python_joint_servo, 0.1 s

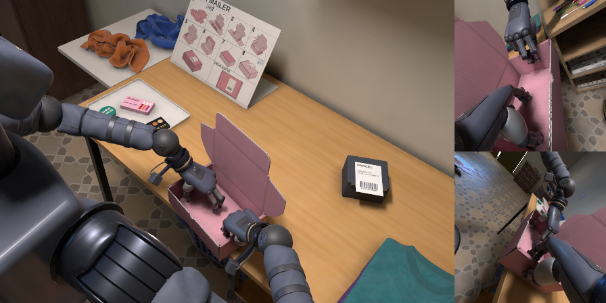R joints 16 57 -46 111 76 -39 -48, 417 -180 827, 18 10 -98, 28 95 15, 13, tips 15 34 126, 25 63 126, 5 63 125, -10 42 56, -22 42 51. L joints 51 25 -82 87 64 -44 -17, 473 -24 797, 0 0 -100, -26 97 0, 69, tips 15 -8 125, 24 -93 125, 6 -91 125, -10 -40 65, -21 -40 59. Torso joints 752. Base. Camera -72 -449 1752, 58 37 -73, 57 -82 4
right.servo_j([0.274, 1.001, -0.802, 1.937, 1.330, -0.673, -0.831])
right.gripper.move(0.013)
right.move_thumb(0.015, 0.034, 0.126)
right.move_index(0.025, 0.063, 0.126)
right.move_middle(0.005, 0.063, 0.125)
right.move_ring(-0.010, 0.042, 0.056)
right.move_little(-0.022, 0.042, 0.051)
left.servo_j([0.882, 0.428, -1.428, 1.522, 1.126, -0.761, -0.289])
left.gripper.move(0.069)
left.move_thumb(0.015, -0.008, 0.125)
left.move_index(0.024, -0.093, 0.125)
left.move_middle(0.006, -0.091, 0.125)
left.move_ring(-0.010, -0.040, 0.065)
left.move_little(-0.021, -0.040, 0.059)
torso.move(0.752)
base.move(0.000, 0.000, 0.000)

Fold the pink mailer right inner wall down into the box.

right.servo_j([0.247, 1.011, -0.785, 1.915, 1.443, -0.624, -0.938])
right.gripper.move(0.000)
right.move_thumb(0.021, 0.077, 0.104)
right.move_index(0.021, 0.042, 0.117)
right.move_middle(0.005, 0.045, 0.116)
left.servo_j([0.864, 0.434, -1.432, 1.502, 1.140, -0.736, -0.320])
left.gripper.move(0.077)
left.move_thumb(0.015, -0.001, 0.124)
left.move_index(0.023, -0.093, 0.125)
left.move_middle(0.006, -0.093, 0.126)
